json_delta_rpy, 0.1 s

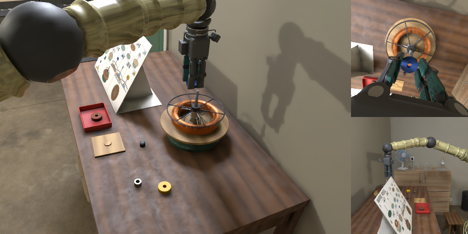R 999 -301 233, 0 0 -100, -49 -87 0, 38. Camera 360 -819 697, 59 54 -60, 70 -72 4

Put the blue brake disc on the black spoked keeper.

{"arm": {"position": {"x": 4.1, "y": -2.0, "z": -3.5}, "grip": 0.27}}
